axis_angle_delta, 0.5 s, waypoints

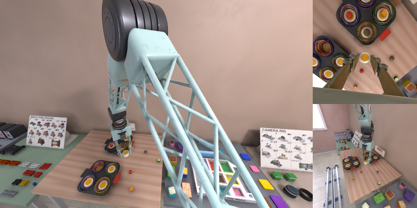R 584 512 942, 1 -1 -100, 58 -81 2, 49. Base. Camera 71 221 1597, 89 11 -44, 12 -99 0

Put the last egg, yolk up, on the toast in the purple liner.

position: -7.7 11.9 1.8; rotation: 0.81 0.58 0.05 0.8; gripper: 4.6
